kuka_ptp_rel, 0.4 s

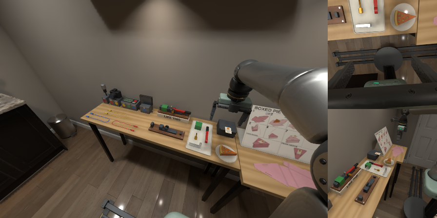R joints -12 4 -6 95 0 80 5, 466 44 342, 0 0 -100, 0 -100 0, 110. Torso joints 502. Camera 14 180 688, 75 28 -60, 35 -94 0

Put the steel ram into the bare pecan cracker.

PTP_REL {A1 -0.61, A2 0.99, A3 0.06, A4 1.68, A5 0.10, A6 -2.67, A7 7.15}
GRIP(61.0)
